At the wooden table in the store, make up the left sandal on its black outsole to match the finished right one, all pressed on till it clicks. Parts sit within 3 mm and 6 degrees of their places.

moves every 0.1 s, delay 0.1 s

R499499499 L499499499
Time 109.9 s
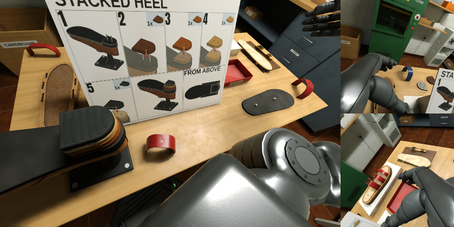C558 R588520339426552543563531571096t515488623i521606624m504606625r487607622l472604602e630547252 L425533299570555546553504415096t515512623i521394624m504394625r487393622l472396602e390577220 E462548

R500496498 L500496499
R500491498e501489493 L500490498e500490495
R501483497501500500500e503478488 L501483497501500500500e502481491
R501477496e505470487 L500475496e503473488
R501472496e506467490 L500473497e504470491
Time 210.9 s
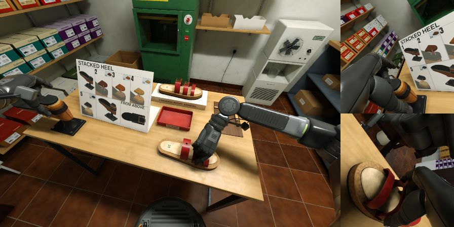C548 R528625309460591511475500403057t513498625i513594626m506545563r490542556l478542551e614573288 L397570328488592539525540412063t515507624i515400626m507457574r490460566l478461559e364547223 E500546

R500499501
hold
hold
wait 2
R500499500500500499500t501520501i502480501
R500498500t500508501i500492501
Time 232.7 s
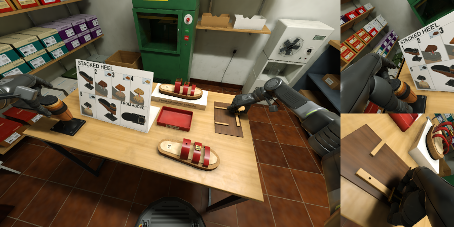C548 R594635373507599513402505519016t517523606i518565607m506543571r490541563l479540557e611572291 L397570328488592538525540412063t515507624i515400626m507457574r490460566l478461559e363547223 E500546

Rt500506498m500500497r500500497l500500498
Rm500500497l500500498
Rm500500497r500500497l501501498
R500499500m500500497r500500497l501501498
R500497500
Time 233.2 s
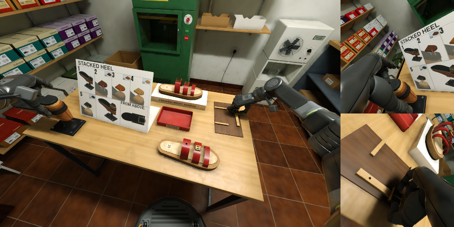C548 R594634373507599513402505519015t517524607i517566608m506543567r490541559l479540554e611572291 L397570328488592538525540412063t515507624i515400626m507457574r490460566l478461559e363547223 E500546

R500493500m500500497r500501497l500500498
R500489500
R500488500
R501488499m500501499r499501499l500501499
R501491499
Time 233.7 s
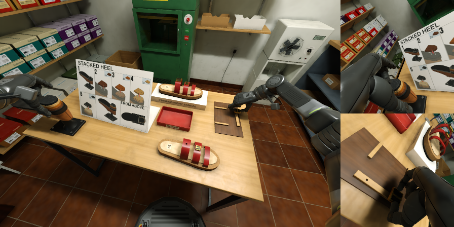C548 R594630373507599513402505519015t517525607i517566608m506543564r490541557l479541552e612570290 L397570328488592538525540412063t515507624i515400626m507457574r490460566l478461559e363547223 E500546

hold
Rm500501499r500501499l500501499
hold
hold
R496490497500498500500e504493498
R490481493500495500500
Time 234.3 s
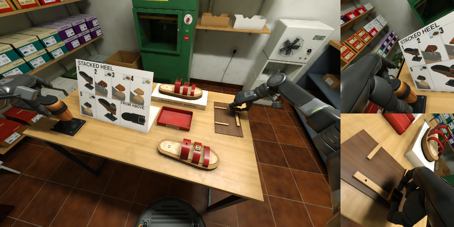C548 R593628373507599513402505519016t517525607i517566608m506545563r490543556l478542551e612569290 L397570328488592538525540412063t515507624i515400626m507457574r490460566l478461559e363547223 E500546

R481473485500490500500
R472472477499485499500
R466475473499482499500
R464478472500480499500
R465482472500480500500
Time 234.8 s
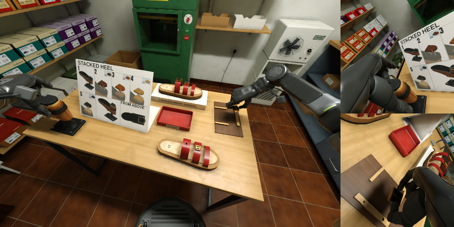C548 R580616362505599514400506494016t517525607i517566608m506545563r490543556l478542551e617565286 L397569328488592538525540412063t515507624i515400626m507457574r490460566l478461559e363547223 E500546

R465483472499480500500e501493501
R464485472499480500500e499493503
R464486472499480499500
R464487472499480499500
R464488472499480500500
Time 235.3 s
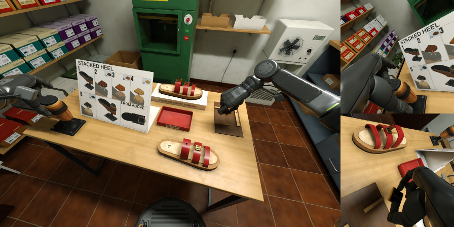C548 R562609348502599515409508460016t517525607i517566608m506545563r490543556l478542551e617562287 L397570328488592538525540412063t515507624i515400626m507457574r490460566l478461559e363547223 E500546

R464488473499480500500
R465489472499480500500
R465490473499480499500e489496512
R465492473499481499500
R464493472499481500500t499503498i502491496
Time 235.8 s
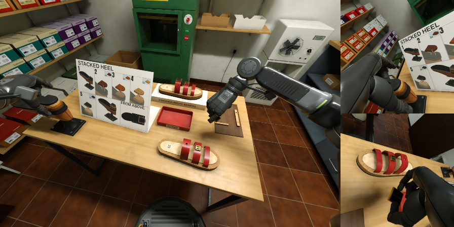C548 R544604335498599514427509432016t517525607i517566608m506545563r490543556l478542551e612561292 L397570328488592538525540412063t515507624i515400626m507457574r490460566l478461559e364547223 E500546

R464493472499480500500
R465494472500480500500
R465496473500480499500
R465499473499480499500e476499518
R465502473499481499500
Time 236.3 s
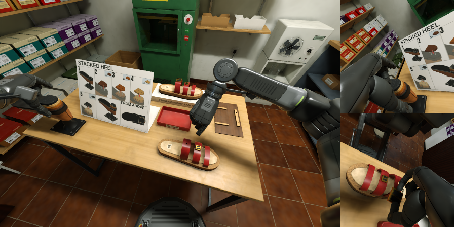C548 R526602321495599512455509411016t517525607i518566608m506545563r490543556l478542551e602562301 L397570328488592538525540412063t515507624i515400626m507457574r490460566l478461559e364547223 E500546

R468510475499482500500
R473519478500485500500
R485523487500491500500
R495521494
R500513499
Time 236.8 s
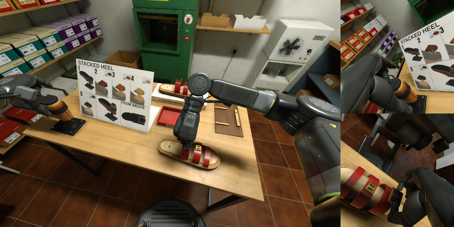C548 R516611312494599511474509404016t517525607i518566608m506545563r490543556l478542551e593566305 L397570328488592538525540412063t515507624i515400626m507457574r490460566l478461559e364547223 E500546

R501505500
hold
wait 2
R502500500499501500500
R503502500499503499500
R503503500
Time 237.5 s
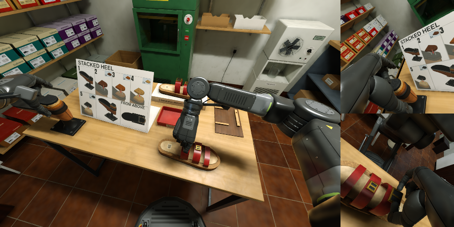C548 R516612312494599510473508404016t517525607i518566608m506545563r490543556l478542551e593567305 L397570328488592538525540412063t515507624i515400626m507457574r490460566l478461559e364547223 E500546

R502503499
R501503499
R500504500
R500504500
hold
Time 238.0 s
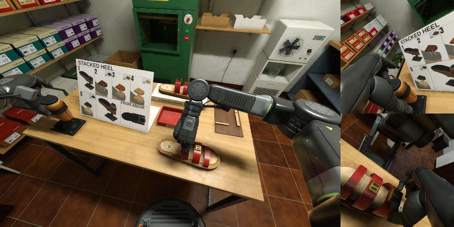C548 R516614312495599510472508404016t517525607i518566608m506545563r490543556l478542551e593568305 L397570328488592538525540412063t515507624i515400626m507457574r490460566l478461559e364547223 E500546

hold
hold
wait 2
R502499500
hold
hold
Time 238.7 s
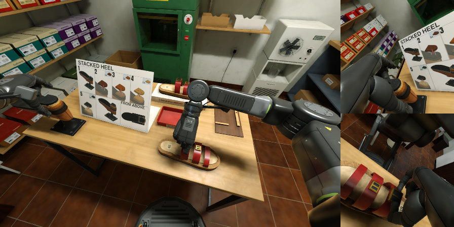C548 R516615312494599510472508404016t517525607i518566608m506545563r490543556l478542551e593568305 L397570328488592538525540412063t515507624i515400626m507457574r490460566l478461559e364547223 E500546

hold
Rt499502499i500495498
Rt500501500i500499500
Rt500499500i500501500
Rt500498500i500502500
Rt500497500i500503500
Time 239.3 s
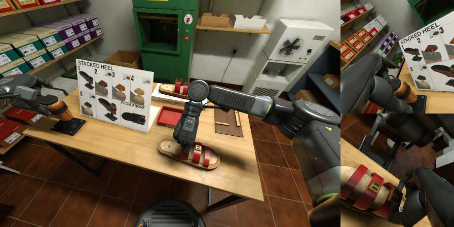C548 R516615312495599510472508404017t517524608i518567609m506545563r490543556l478542551e593568305 L397570328488592538525540412063t515507624i515400626m507457574r490460566l478461559e364547223 E500546

Rt500496500i500503500
Rt500497499i499505499m500499505r500498503l500499501
Rt500499499m500498507r500498506l501498505
Rm500499508r500499505l500498504
Rm500500506r500500503l501498506
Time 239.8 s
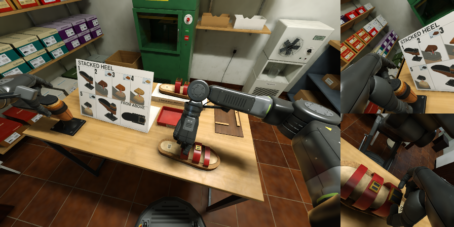C548 R516615312495599510472508404023t517520607i517572608m506543569r490541561l478540554e593568305 L397570328488592538525540412063t515507624i515400626m507457574r490460566l478461559e364547223 E500546

R501497500m500500505r500500502
R501491500m500500503r500500502l501499504
R502489503r500500502
R503492508r500500502e499492502
R503497512r500500502
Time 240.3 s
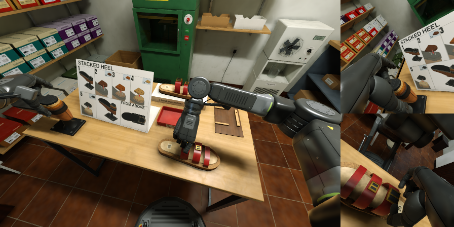C548 R516612313494599510472508404023t517521607i517573608m506543574r490541564l479539559e593567305 L397570328488592538525540412063t515507624i515400626m507457574r490460566l478461559e364547223 E500546

R503500515r500500502
R503501511
R502500506
hold
hold
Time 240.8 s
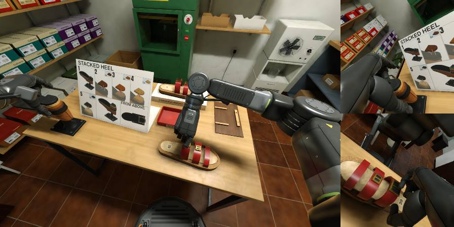C548 R517612318494599510472508404023t517521607i517573608m506543574r490541566l479539559e592566306 L397570328488592538525540412063t515507624i515400626m507457574r490460566l478461559e364547223 E500546

hold
R501500500
hold
R501502501
R501504500
R501506500
R501506500
R501506500
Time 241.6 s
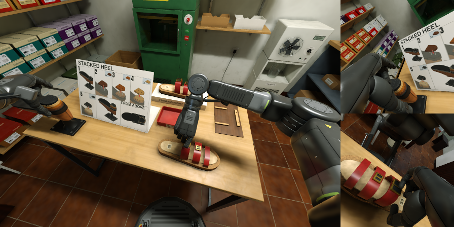C548 R517614318494599510472508404023t517521607i517572607m506543574r490541566l479539559e591567306 L397570328488592538525540412063t515507624i515400626m507457574r490460566l478461559e364547223 E500546

R501508500i499500501
R501509501
R502511501i499502503
R502512502
R502514502i499503506
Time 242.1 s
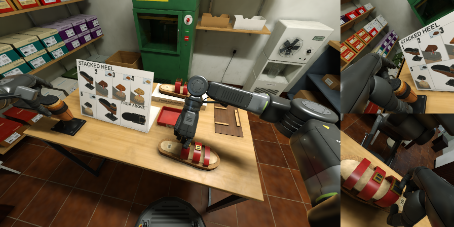C548 R517615318494599509472507404021t517521607i517570604m506543574r490541566l479539559e591568306 L397570328488592539525540412063t515507624i515400626m507457574r490460566l478461559e364547224 E500546

R503515502i498504507
R502499502i498505508
R503499503i498507509
R502502503501500500500i498508507
hold
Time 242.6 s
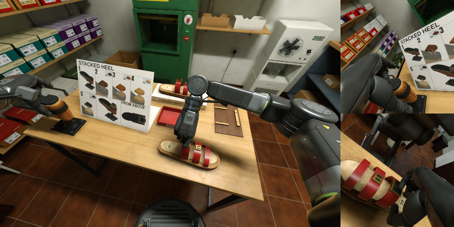C548 R517614318494599509472507404022t517521607i517571608m506543574r490541566l479539559e591568306 L397570328488592538525540412063t515507624i515400626m507457574r490460566l478461559e364547223 E500546

hold
Ri498506504
R502499501501500499500i498508504
R503488500
R503484499
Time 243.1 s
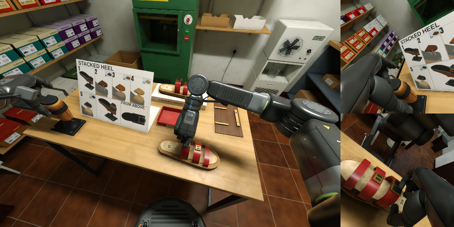C548 R517613318495599509472507404023t517521607i516574610m506543574r490541566l479539559e591567306 L397570328488592538525540412063t515507624i515400626m507457574r490460566l478461559e364547223 E500546

R502487499i500500499
Ri501495497
Ri501495496
hold
hold
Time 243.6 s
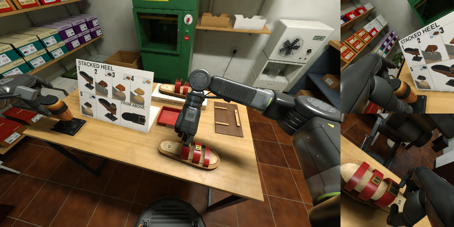C548 R518609318495599510472508404023t517521607i516574608m506543574r490541566l479539559e592565306 L397570328488592538525540412063t515507624i515400626m507457574r490460566l478461559e364547223 E500546

R511485495t499496500i499503500
R522470490t498490506i498509506
R532462486t499487513i499514515e528480487
R535464484t499485516i499516516e530480484
R537466483t500483511i501516510
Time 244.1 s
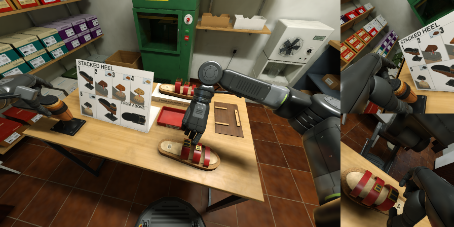C548 R526598314495599510472508404041t515510616i514587619m506543574r490541566l479539559e602559301 L397570328489592538525540412063t515507624i515400626m507457574r490460566l478461559e364547223 E500546

R538468483t503483505i501512503
R538471483t502487500i501511499
R536474484t499492499
R529479487i500503499
R520486491
